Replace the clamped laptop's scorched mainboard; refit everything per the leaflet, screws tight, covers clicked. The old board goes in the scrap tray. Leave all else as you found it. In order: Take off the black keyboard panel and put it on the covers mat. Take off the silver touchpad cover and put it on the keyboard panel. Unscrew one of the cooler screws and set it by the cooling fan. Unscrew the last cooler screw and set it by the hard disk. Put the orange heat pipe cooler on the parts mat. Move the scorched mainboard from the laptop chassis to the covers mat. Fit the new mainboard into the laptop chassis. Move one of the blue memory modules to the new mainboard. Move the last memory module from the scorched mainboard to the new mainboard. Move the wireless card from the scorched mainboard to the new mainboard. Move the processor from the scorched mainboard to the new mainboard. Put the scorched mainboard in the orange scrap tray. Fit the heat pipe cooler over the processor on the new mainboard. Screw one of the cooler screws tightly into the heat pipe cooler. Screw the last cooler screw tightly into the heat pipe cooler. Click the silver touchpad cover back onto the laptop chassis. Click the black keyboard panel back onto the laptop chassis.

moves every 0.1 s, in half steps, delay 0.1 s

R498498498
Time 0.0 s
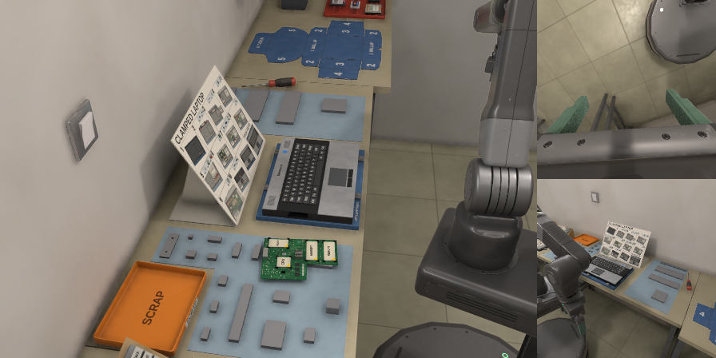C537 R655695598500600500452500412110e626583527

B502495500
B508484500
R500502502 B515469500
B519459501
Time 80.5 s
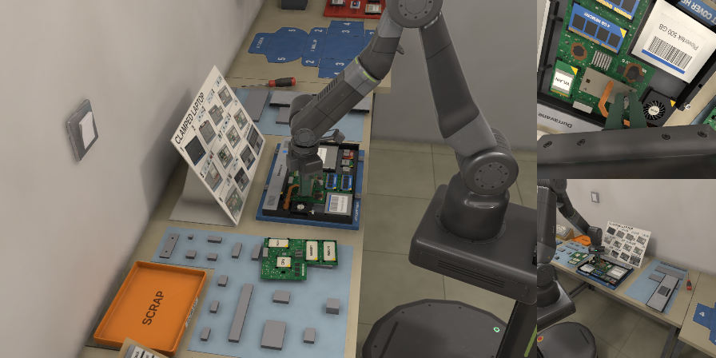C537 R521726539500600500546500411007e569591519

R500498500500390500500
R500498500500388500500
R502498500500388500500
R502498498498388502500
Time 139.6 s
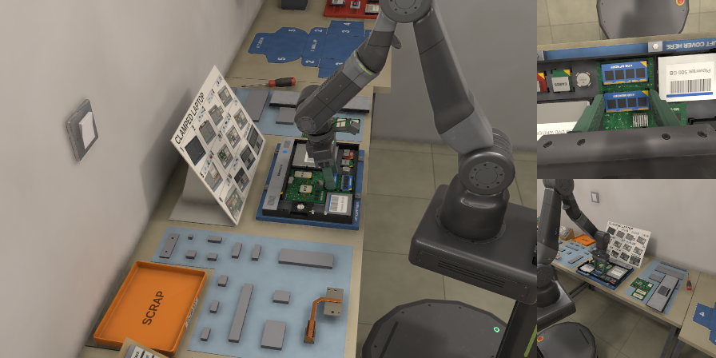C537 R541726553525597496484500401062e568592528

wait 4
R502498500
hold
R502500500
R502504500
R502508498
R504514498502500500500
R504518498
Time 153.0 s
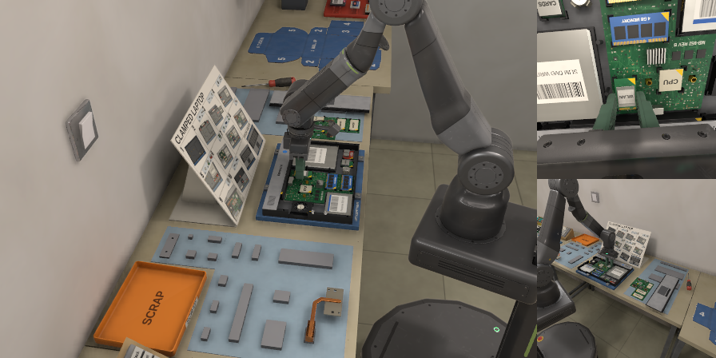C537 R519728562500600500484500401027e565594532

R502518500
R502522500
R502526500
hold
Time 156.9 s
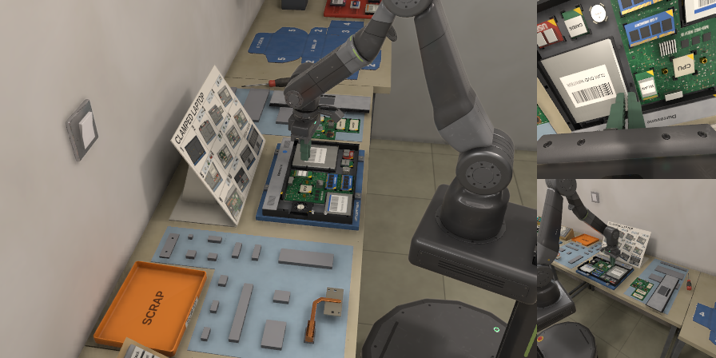C537 R523720573500600500459500409004e571591536

R526500596500568500500
R524498598502568500500
R526500598502568500500
R526498598502568500500
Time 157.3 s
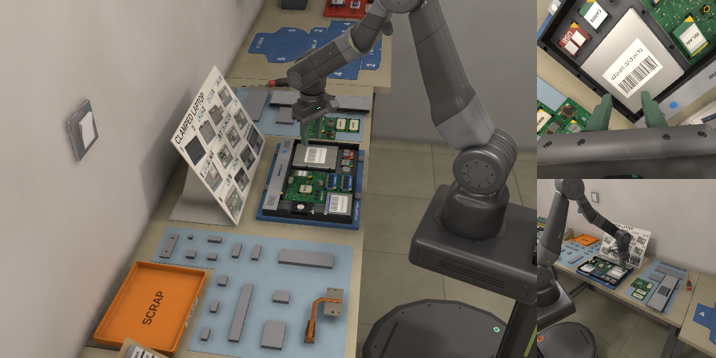C537 R528720594500600500420500440041e572594547

R526500596500568500500
R524504592500566500500
R522510586500560500500
R518522570502548500500
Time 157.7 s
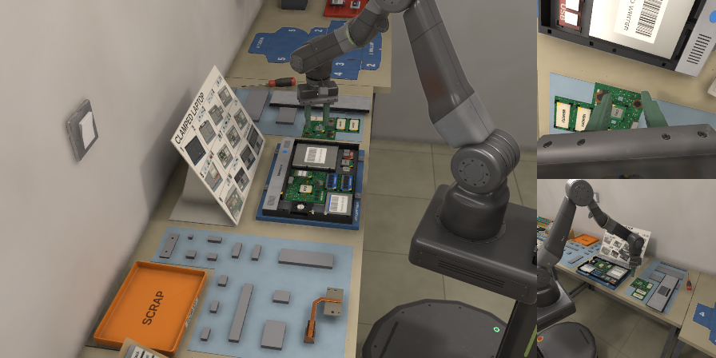C537 R533720615500600499401500487041e572599559

R514534550502536500500
R508538528502522500500
R504532510500510500500
R502518502
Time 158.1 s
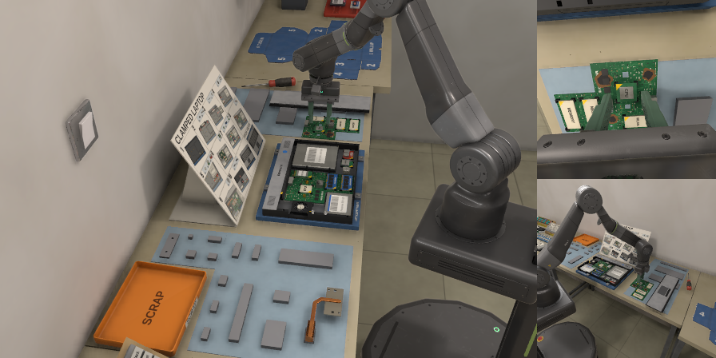C537 R536727627500600500401500516041e571605568

hold
hold
hold
hold
R500498496
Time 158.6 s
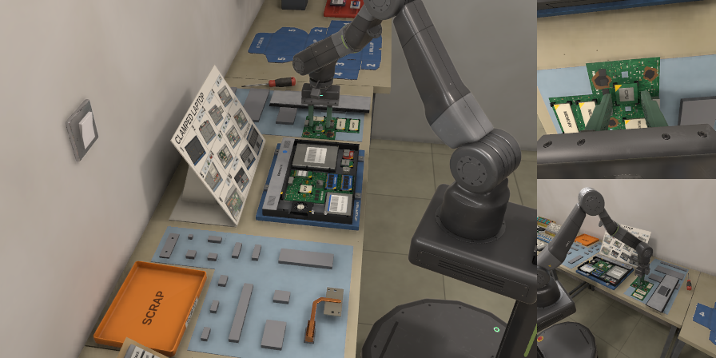C537 R536729627500600499401500517041e570607569

hold
R500498496
hold
hold
R500498498
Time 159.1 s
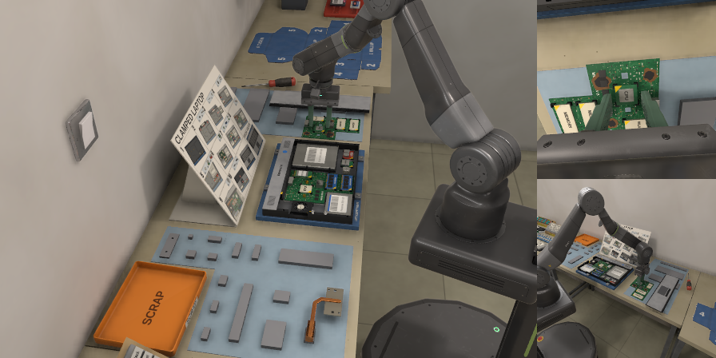C537 R536729627500600499401500517041e570607569

hold
R500504498
R502512498502502500500
R502514498
R500512498
hold
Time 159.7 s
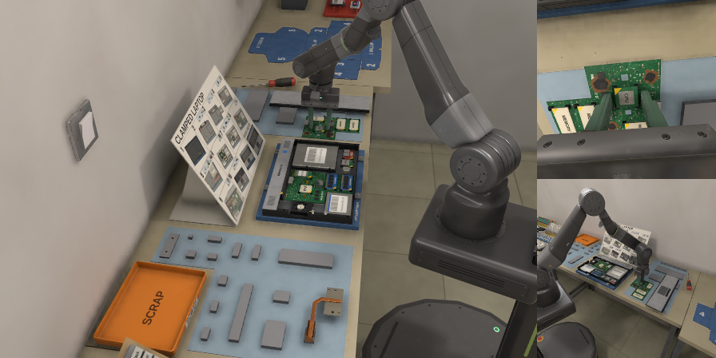C537 R536732627500600500402500518041e569608569

hold
R502498498500500500460
hold
hold
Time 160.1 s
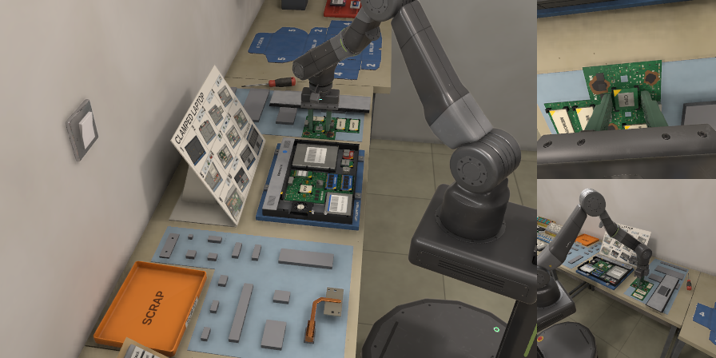C537 R536732627500600500402500518041e569608570

R500500498
hold
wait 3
R500484498
R500468494
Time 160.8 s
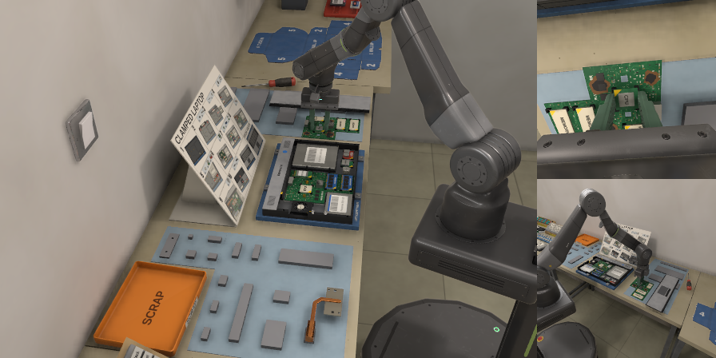C537 R536732627500600500402500518032e569608570

R498452474
R492446450
R488458424
R484478406
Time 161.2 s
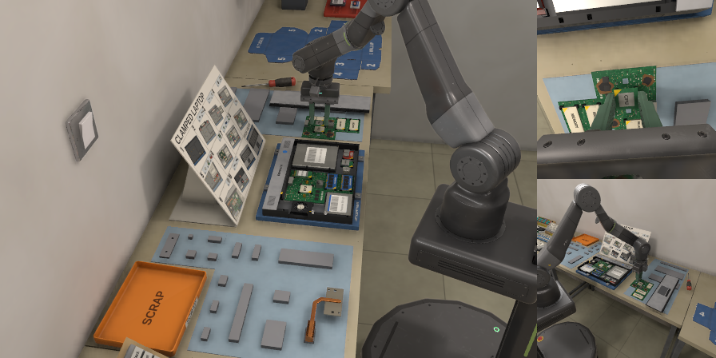C537 R535724622500600500402500518032e572602563

R482492398
R482496396498498500500
R484498396
R484498398
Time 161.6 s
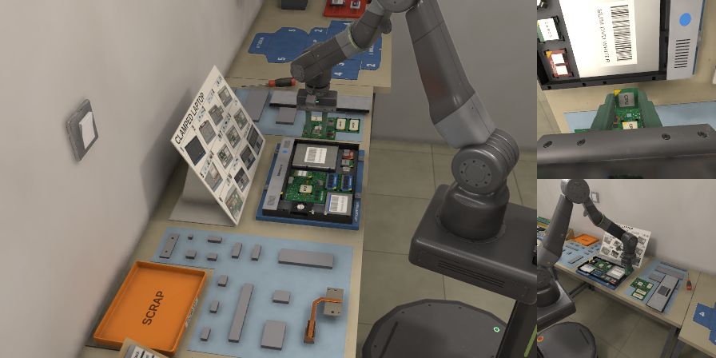C537 R532721601500600500401500517032e572596551

R484500396
R482500396500498500500
R482498398
R484498398
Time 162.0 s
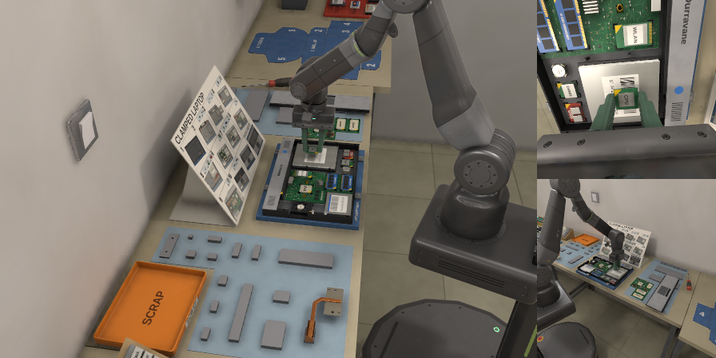C537 R528721578500600500401500516032e572592539

R484498398
R484500400
R486506410
R488512426
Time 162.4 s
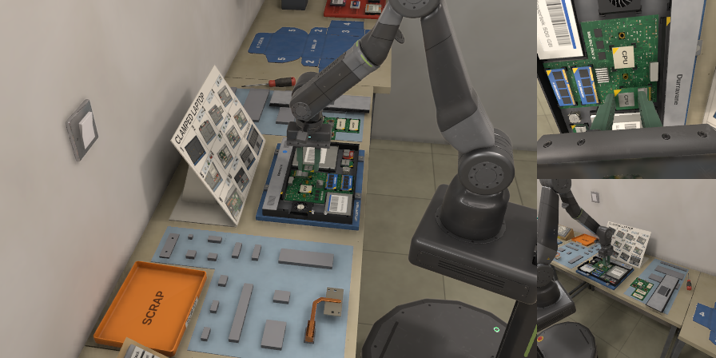C537 R524721556500600501401500516032e573589527

R492518456
R498520482
R502514496
hold
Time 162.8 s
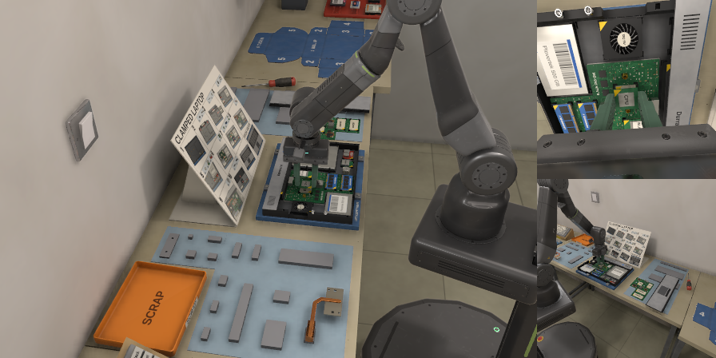C537 R522725546500600500401500516032e570590522

hold
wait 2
R502498502
R502500504
hold
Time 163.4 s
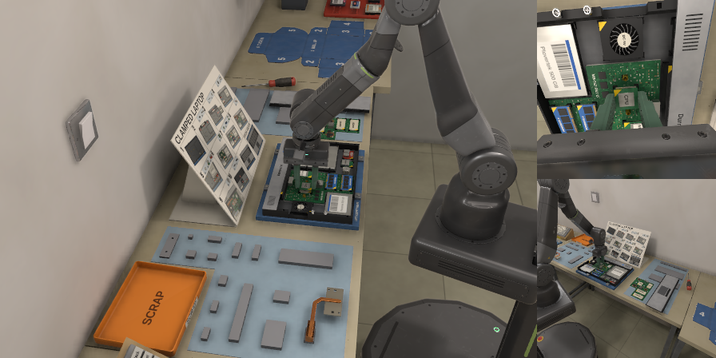C537 R522725546500600500401500516032e569591523

hold
R502498500
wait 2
R502504500
R502508500
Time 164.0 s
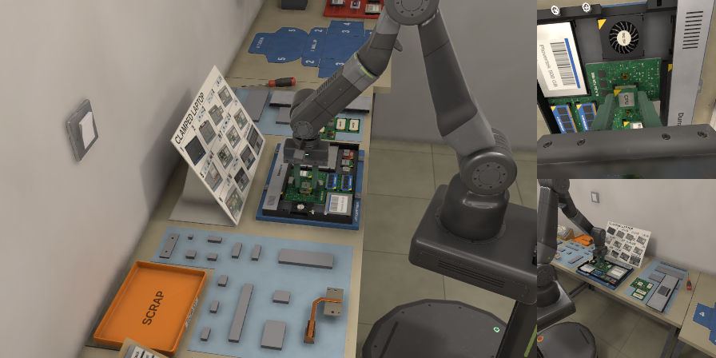C537 R522726546500600500401500516032e569591523

R502510500
R502508500
hold
hold
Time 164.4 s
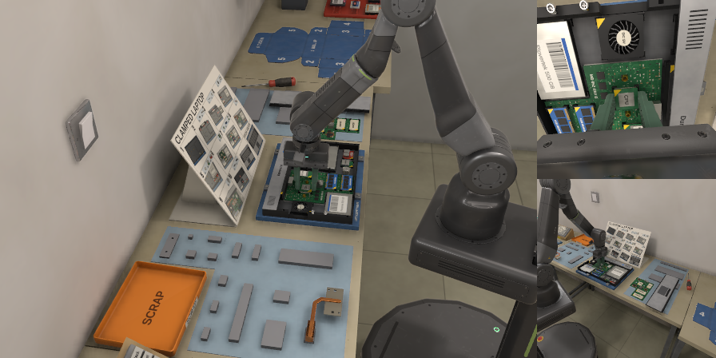C537 R522727546500600500401500516032e568592523

R502500500
R502498500
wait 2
R502502498
R502504498
R502508500
R502510500
hold
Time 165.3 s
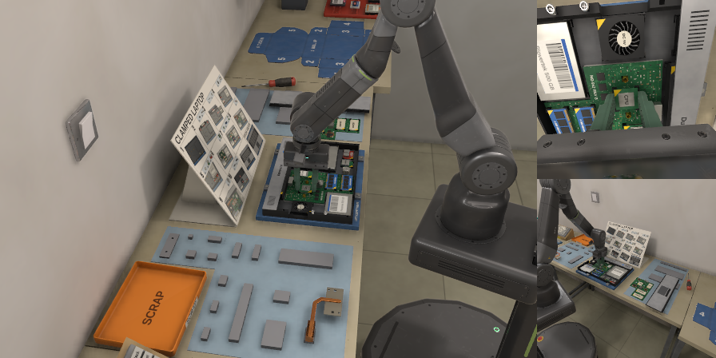C537 R522728546500600500401500516032e567592523

hold
R502506500
R502502500500500500510
R502500500
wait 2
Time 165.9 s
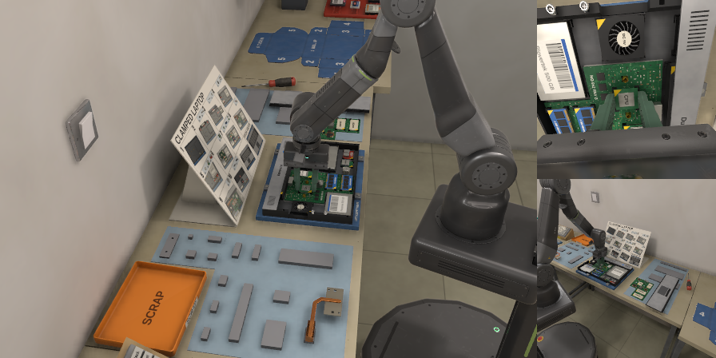C537 R522728546500600500401500516038e567592523

hold
hold
R502484502
R504470508
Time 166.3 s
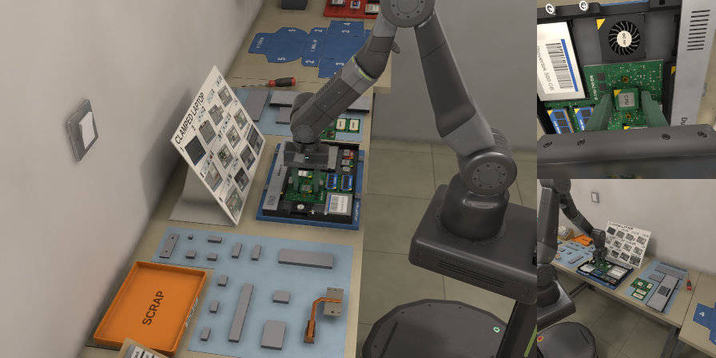C537 R522728546500600500401500516042e567592523

R512464534502500500500
R520466562506500500484
R526476586508500500500
R528488598508500498500
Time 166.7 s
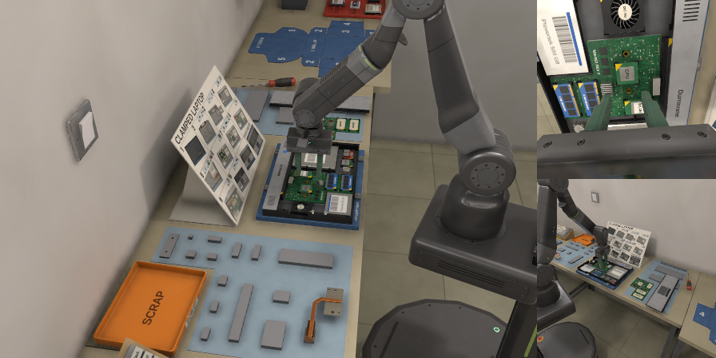C537 R525721555500600503401500516042e573589525

R530496602508500498500
R530500602510500498500
R530500604510500498500
R530500604510500498500
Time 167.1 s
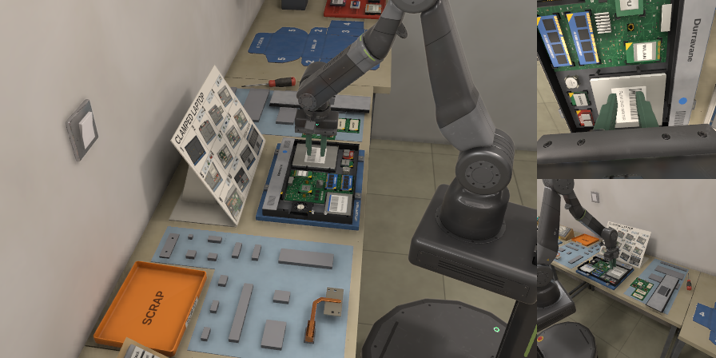C537 R531720577502600508401500516026e575589534

R530498602510500498500
R530498602510500498500
R528498602510500500500
R530500602510502500500
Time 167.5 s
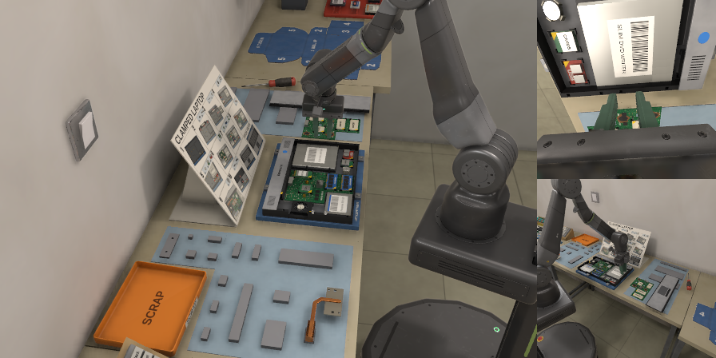C537 R537720600503599515401500516026e575592544

R530500602510502498500
R528504600510500498500
R526514590510500498500
R524524576508500498500
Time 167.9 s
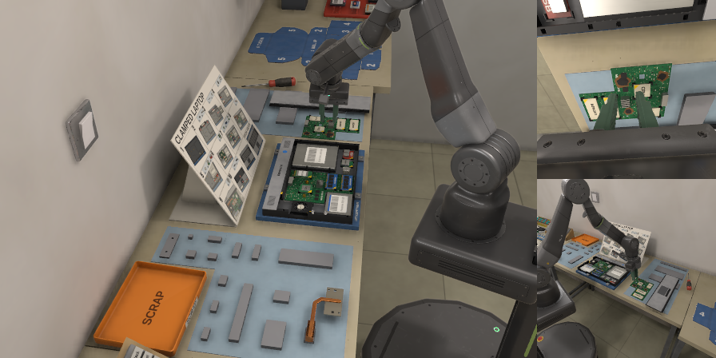C537 R544721624504598522401500517026e576597558

R516530550506500500500
R508528524
R502518504
hold
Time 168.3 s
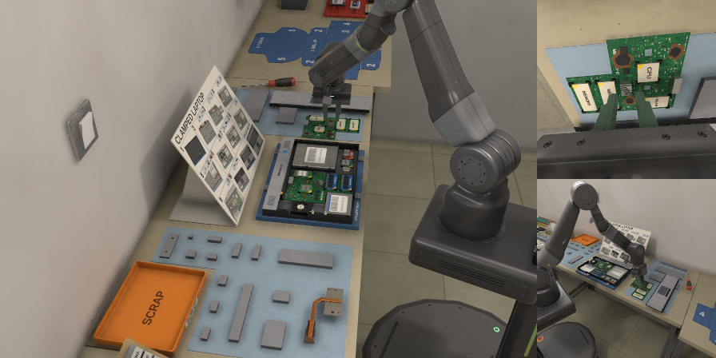C537 R546727632504597524401500517026e574601564

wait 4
R500498498
hold
R500498496
hold
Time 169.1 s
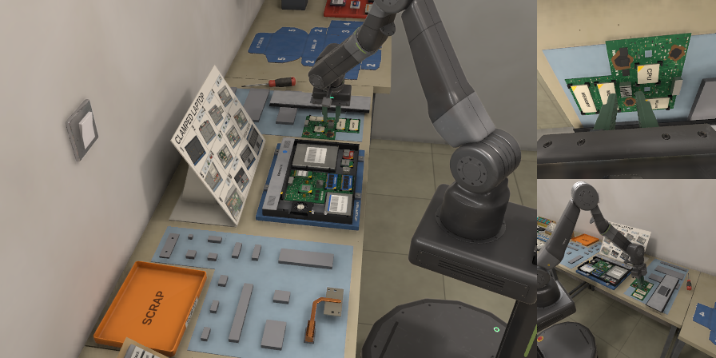C537 R546727631504597524401500517026e574601564

R500498498
hold
R500504498
R502510498
R502516498
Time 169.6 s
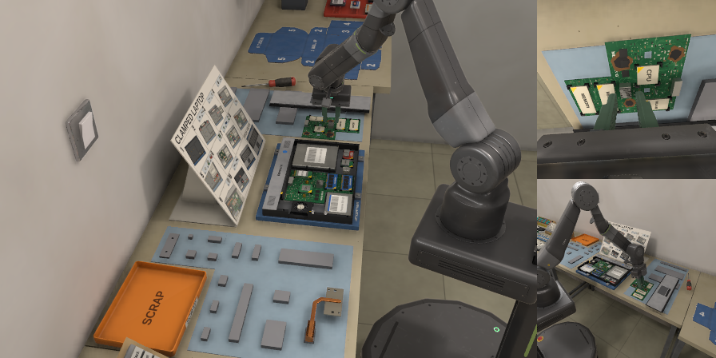C537 R545728631504597524401500517026e573602564

R502516500
R500512500
R500504498
hold
